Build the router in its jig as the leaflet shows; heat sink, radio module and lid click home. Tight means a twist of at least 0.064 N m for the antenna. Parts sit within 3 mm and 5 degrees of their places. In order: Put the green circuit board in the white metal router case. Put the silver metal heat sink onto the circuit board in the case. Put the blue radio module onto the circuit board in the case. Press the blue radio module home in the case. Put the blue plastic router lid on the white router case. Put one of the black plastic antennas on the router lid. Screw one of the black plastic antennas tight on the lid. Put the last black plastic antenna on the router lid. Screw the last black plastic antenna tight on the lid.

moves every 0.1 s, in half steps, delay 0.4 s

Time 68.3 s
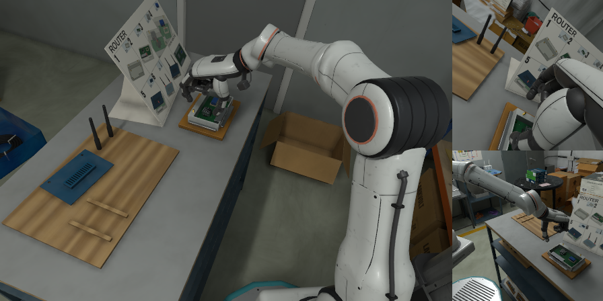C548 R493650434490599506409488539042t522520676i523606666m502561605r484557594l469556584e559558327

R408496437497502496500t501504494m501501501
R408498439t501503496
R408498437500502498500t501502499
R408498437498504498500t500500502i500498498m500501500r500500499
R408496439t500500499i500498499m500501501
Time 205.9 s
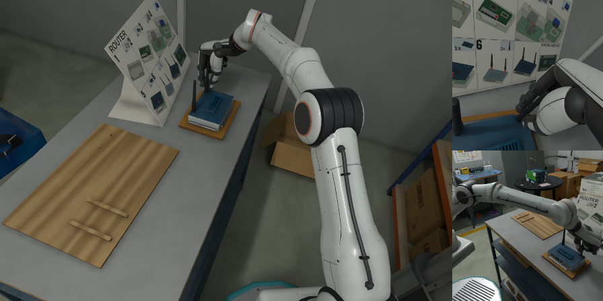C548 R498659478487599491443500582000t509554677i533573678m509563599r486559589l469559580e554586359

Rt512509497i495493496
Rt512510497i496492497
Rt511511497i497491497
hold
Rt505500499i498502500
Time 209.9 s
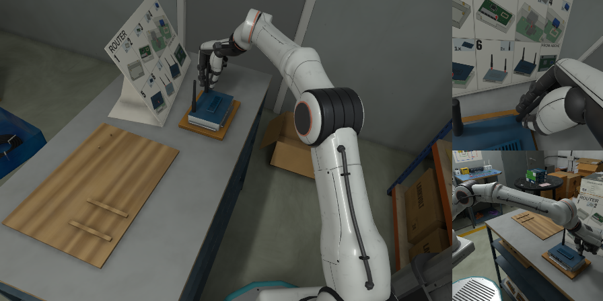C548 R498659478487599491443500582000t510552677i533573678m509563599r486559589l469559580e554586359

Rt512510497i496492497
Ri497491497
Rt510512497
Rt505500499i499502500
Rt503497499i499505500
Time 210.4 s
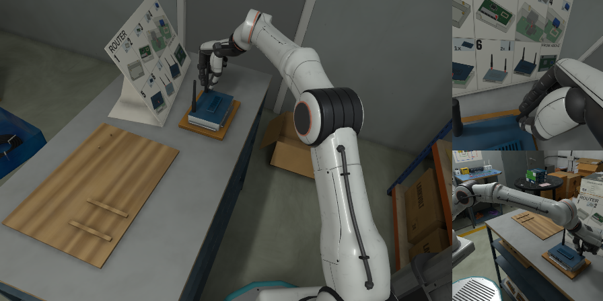C548 R498659478487599491443500582001t518548677i525578679m509563599r486559589l469559580e554586359

Rt501497499i500505500
Rt496498500i504503500
Rt489501500i509499500
Rt486506500i513495500
Rt488507500i511493500
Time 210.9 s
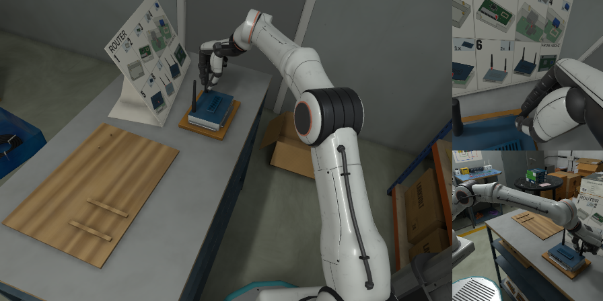C548 R498659478487599491443500582006t523545676i522582678m509563599r486559589l469559580e554586359

Rt496508500i504492499
Rt504509499i497490498
Rt509511499i494489497
Rt510507499i495493498
Rt510506499i496495498
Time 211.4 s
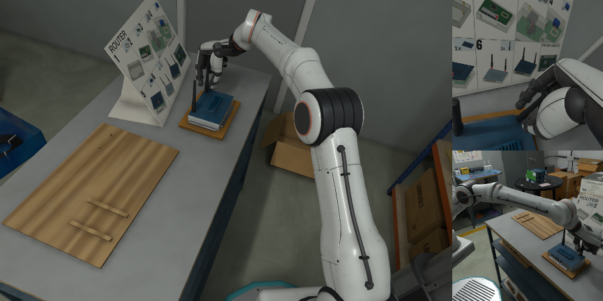C548 R498659478487599491443500582000t507551677i538576678m509563599r486559589l469559580e554586359

Rt510506499
Rt511507498i496494497
Rt512508498i496494497
Rt512509497i495493496
Rt512510497i496492497
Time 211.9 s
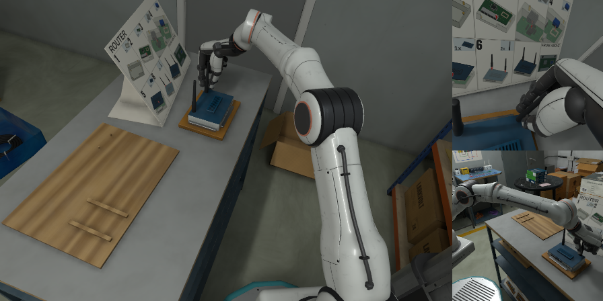C548 R498659478487599491443500582000t510552677i532574678m509563599r486559589l469559580e554586359

Ri496491496
Rt510512497i498491497
Rt505500499i498501500
Rt504498499i499504500
Rt502496499i499505500
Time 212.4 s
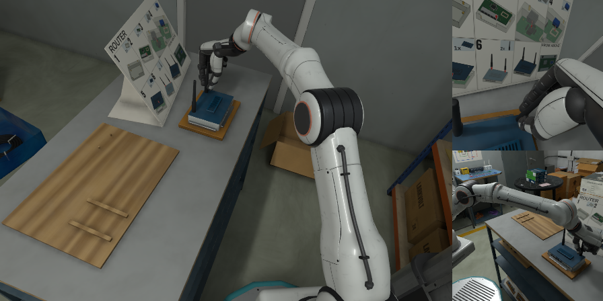C548 R498659478487599491443500582001t518548677i525578679m509563599r486559589l469559580e554586359

Rt498497500i502504500
Rt492500500i508501500
Rt487504500i512496500
Rt487508500i512493500
Rt493508500i506493500
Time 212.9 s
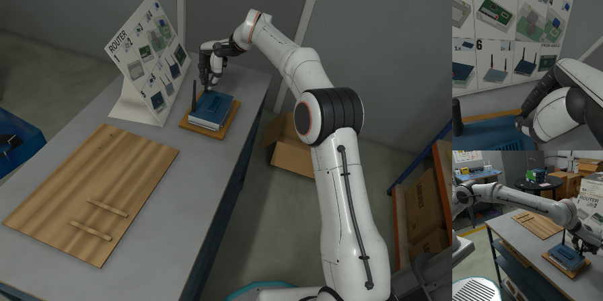C548 R498659478487599491443500582007t522544676i523583679m509563599r486559589l469559580e554586359

Rt501509499i499492498
Rt508510499i495489497
Rt509510499i495489497
Rt510506499i497494498
Ri497495498
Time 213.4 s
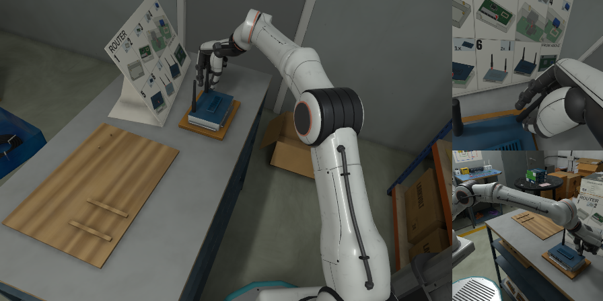C548 R498659478487599491443500582000t508552677i536575678m509563599r486559589l469559580e554586359

Rt511506498i496495497
Rt511507498i495494497
Rt512508498i495494497
Rt512509497i495493497
Rt512510497i496492497
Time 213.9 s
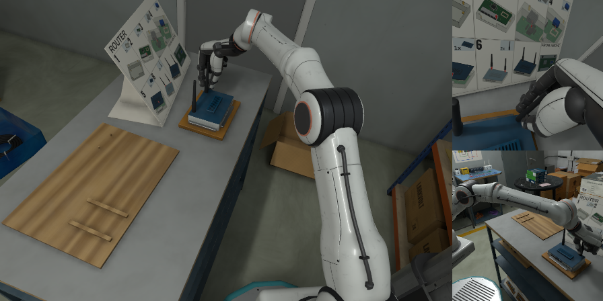C548 R498659478487599491443500582000t511552677i532574678m509563599r486559589l469559580e554586359

Rt511512496
hold
Rt503499499i498503500
Rt502496500i498506500
Rt501496500i500505500
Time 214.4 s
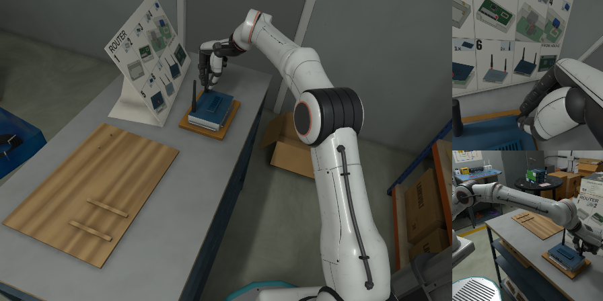C548 R498659478487599491443500582002t520548677i524578679m509563599r486559589l469559580e554586359

Rt495498500i505502500
Rt488503500i510498500
Rt486507500i513494500
Rt490508500i509493500
Rt498508500i502492499
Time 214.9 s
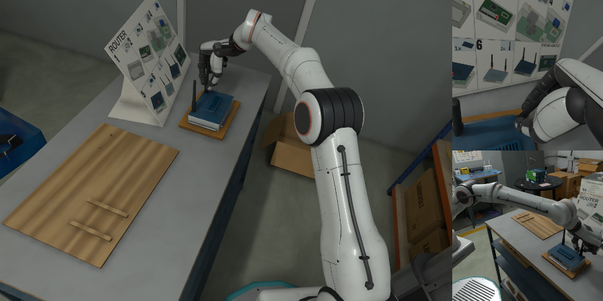C548 R498659478487599491443500582008t521544677i524583679m509563599r486559589l469559580e554586359

Rt505510499i496490498
Rt509511499i494489497
Rt510507499i496494498
hold
Rt511506498i497494497
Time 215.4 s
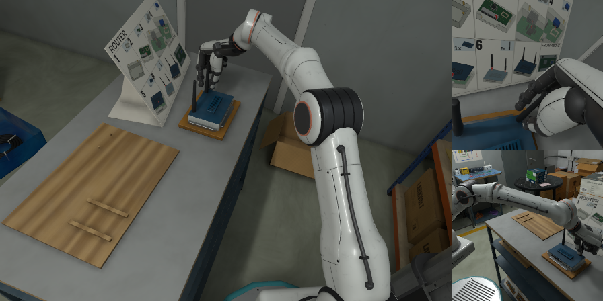C548 R498659478487599491443500582000t508553677i535573678m509563599r486559589l469559580e554586359

Rt511507498i496494497
Rt511508497i495494496
Rt511509497i495493496
Rt511510497i496492497
Rt511511497i497491497
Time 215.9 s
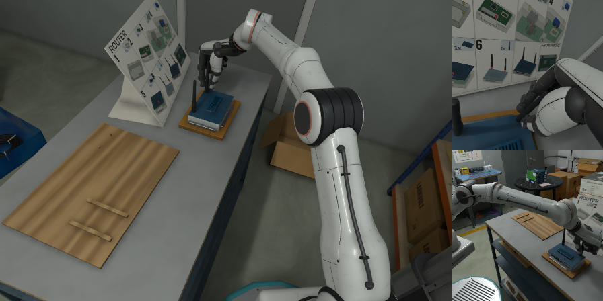C548 R498659478487599491443500582000t512551677i531575679m509563599r486559589l469559580e554586359

hold
Rt505500499i499502500
Rt503497499i499504500
Rt502496499i499505500
R500500498t497498500i503503500
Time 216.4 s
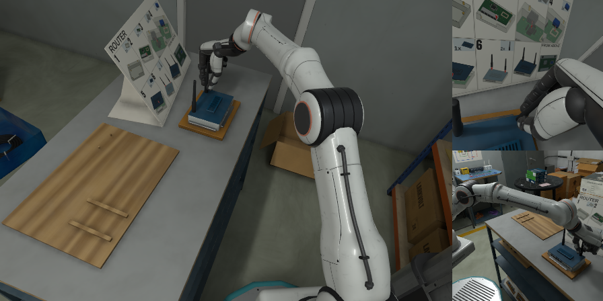C548 R498659478487599491443500582002t520548677i523578679m509563599r486559589l469559580e554586359

Rt490501500i508500500
Rt486505500i513496500
Rt487507500i511493500
Rt495508500i505493499
Rt503509499i498491498
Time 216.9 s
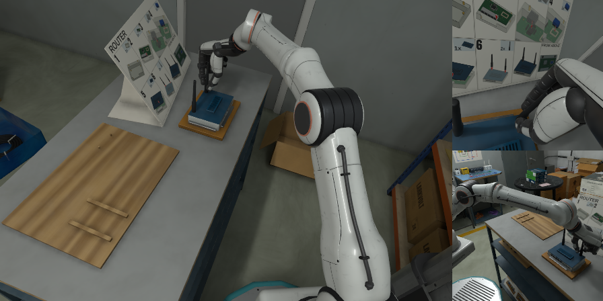C548 R498659478487599491443500582007t518544677i526583679m509563599r486559589l469559580e553586359

Rt509511499i495489497
Rt510507499i495492498
Rt510506499
Ri497494498
Rt511507498i497494497
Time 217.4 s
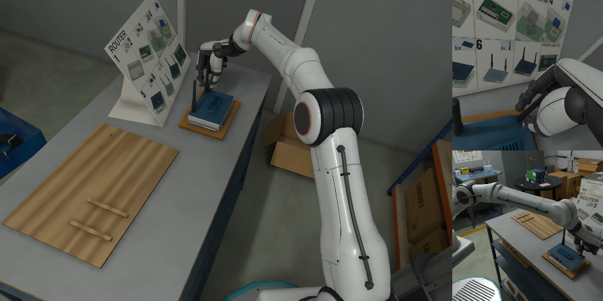C548 R498659478487599491443500582000t509554677i535572678m509563599r486559589l469559580e554586359

Rt512507498i496494497
Ri495494497
Rt513509497i495493496
Rt512511497i495492497
Rt511512497
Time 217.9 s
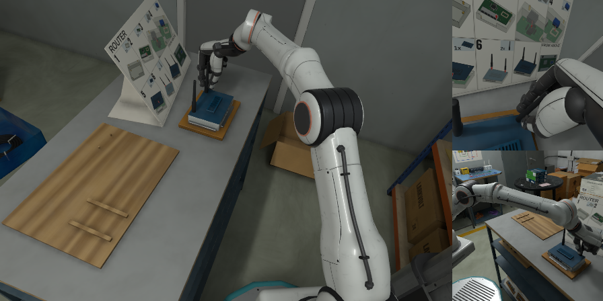C548 R498659478487599491443500582000t511551677i531575678m509563599r486559589l469559580e553586359

Rt505501499i498502500
Rt504499499i500504500
Rt502496499i499505500
Rt500497500i501504500
Rt493499500i506501500
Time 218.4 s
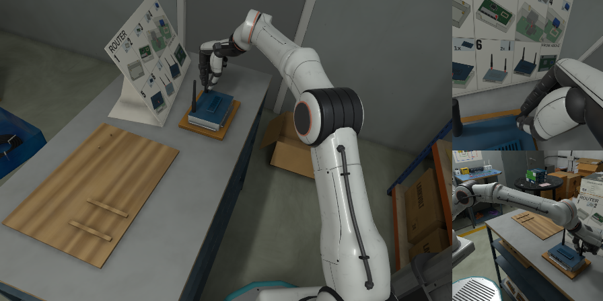C548 R498659478487599491443500582002t521547677i523579679m509563599r486559589l469559580e554586359

Rt487504500i511497500
Rt486507500i512494500
Rt492508500i508493500
Rt500509500i501492499
Rt507510499i496490497
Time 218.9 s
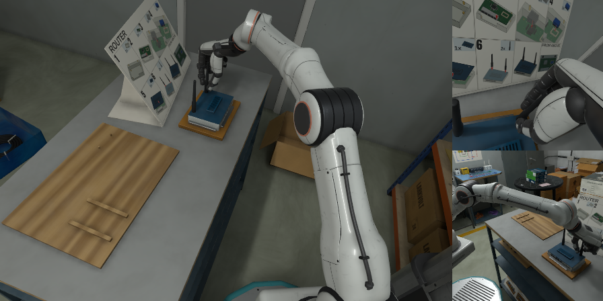C548 R498659478487599491443500582006t515545677i529582679m509563599r486559589l469559580e553586359

Rt509511499i494489497
Rt510507499i496494498
hold
Rt511507498i497494497
Rt511507498i496494497
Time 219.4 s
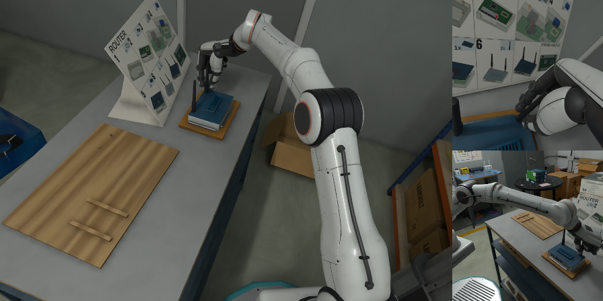C548 R498659478487599491443500582000t509553677i534573678m509563599r486559589l469559580e554586359

Rt511508497i495494497
Rt512509497i495493497
Rt512510497i496492497
Ri497491497
Rt510513496
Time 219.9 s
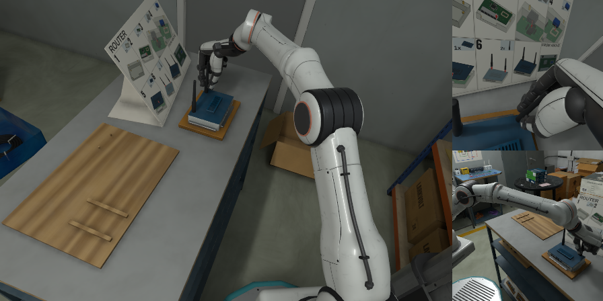C548 R498659478487599491443500582000t513550677i529576678m509563599r486559589l469559580e553586359

Rt505500499i499503500
Rt502497499i499505500
Ri500505500
Rt496498500i504503500
Rt490501500i510499500
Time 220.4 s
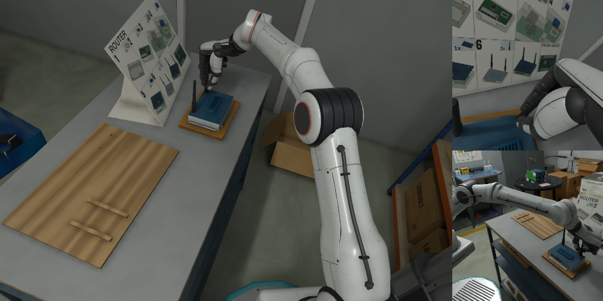C548 R498659478487599491443500582002t522547677i523579679m509563599r486559589l469559580e554586359

Rt486506500i513495500
Rt488508500i510493500
Rt496508500i503493499
Rt505509499i497491498
Rt509510499i494489497
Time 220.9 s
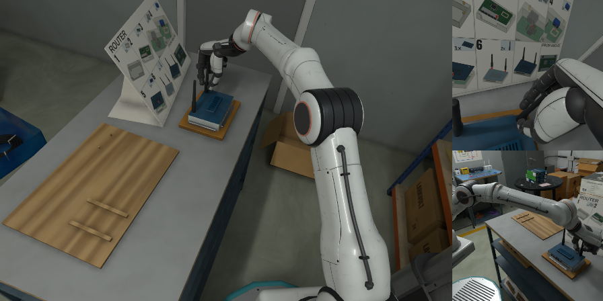C548 R498659478487599491443500582005t512546677i533581679m509563599r486559589l469559580e553586359

Rt510507499i495493498
hold
Rt510506499
Rt511507498i497494497
Rt512508498i496494497
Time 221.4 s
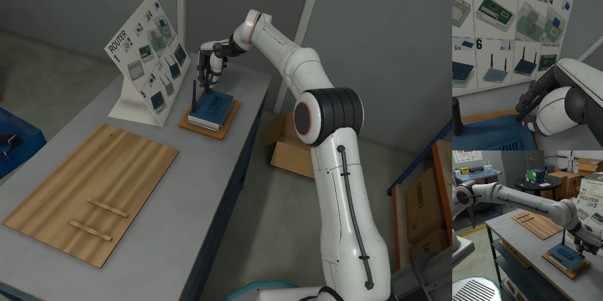C548 R498659478487599491443500582000t509553677i533573678m509563599r486559589l469559580e553586359

Rt512508497i495493496
Rt512510497i495492497
Ri496491496
Rt510512497i498491497
Rt506500499i498501500
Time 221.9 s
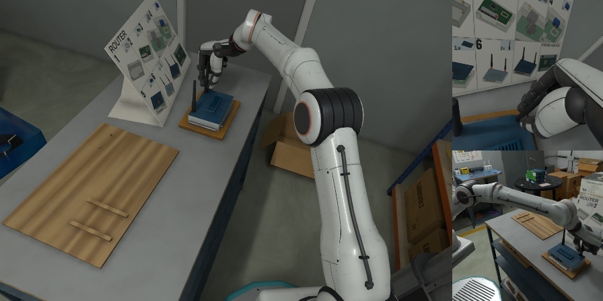C548 R498659478487599491443500582000t514550677i529576679m509563599r486559589l469559580e554586359

Rt505498499i499504500
Rt503496499i499505500
Rt498497500i502504500
Rt491500500i507501500
Rt487504500i512496500
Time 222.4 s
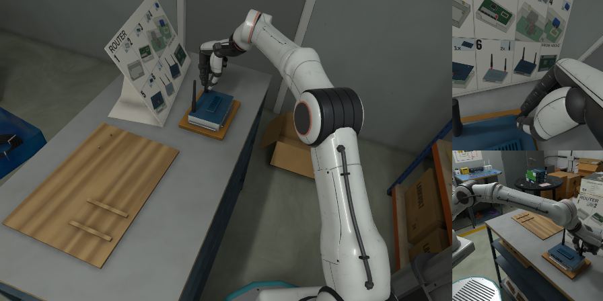C548 R498659478487599491443500582004t522546677i523580679m509563599r486559589l469559580e554586359

Rt487508500i512493500
Rt493508500i506493499
Rt501509499i499492498
Rt508510499i495490497
Rt509510499i495489498
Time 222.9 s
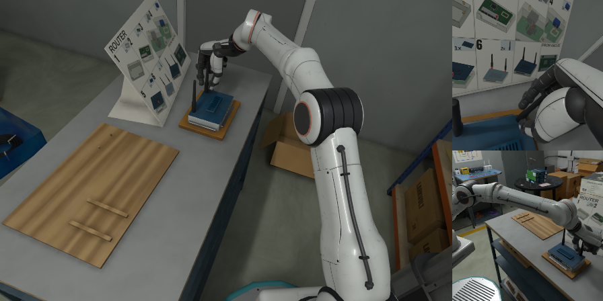C548 R498659478487599491443500582002t510548677i535580679m509563599r486559589l469559580e553586359

Rt510506500i497494499
Rt510506499i497494498
Rt511506498i496495497
Rt511507497i495494496
Rt512508497i495493496
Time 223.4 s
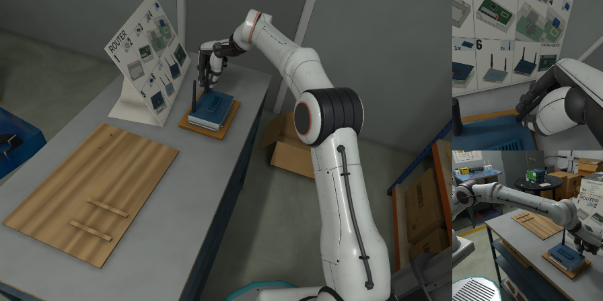C548 R498659478487599491443500582000t509553677i533573679m509563599r486559589l469559580e554586359

Rt512509497i496493496
Rt512510497i496492497
Rt512512497
hold
Rt503499499i499503500
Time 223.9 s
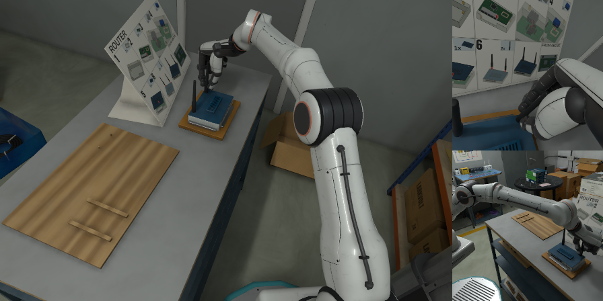C548 R498659478487599491443500582000t516548677i526577678m509563599r486559589l469559580e553586359

Rt502496499i499505500
Rt500496500i500505500
Rt495498500i505502500
Rt489503500i511498500
Rt486507500i513494500
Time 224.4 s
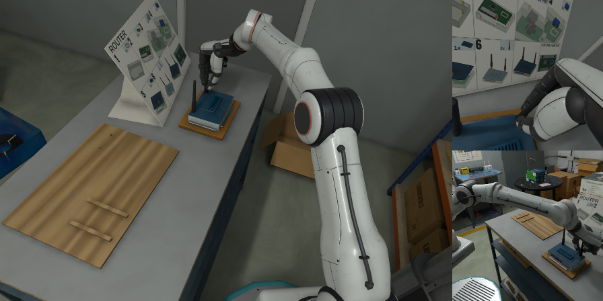C548 R498659478487599491443500582004t522546676i523581678m509563599r486559589l469559580e554586359

Rt490508500i509493500
Rt498508500i502493499
Rt506510499i496490498
Rt509511499i494489497
Rt510507499i496493498
